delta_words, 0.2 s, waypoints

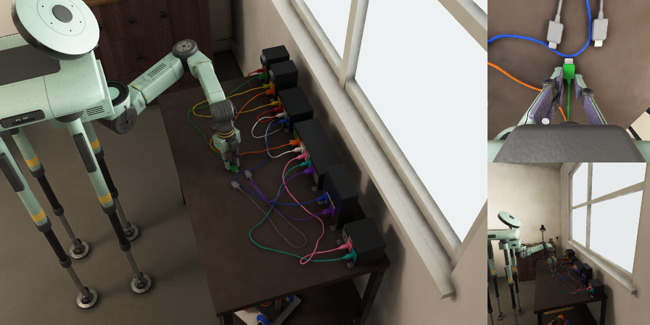R -87 1459 1205, 8 99 -9, -76 0 -65, 19. Base. Camera 1483, -2 77 64, 100 3 0

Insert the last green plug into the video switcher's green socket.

R left 9 up 24 away 13 ccw 2 close 19
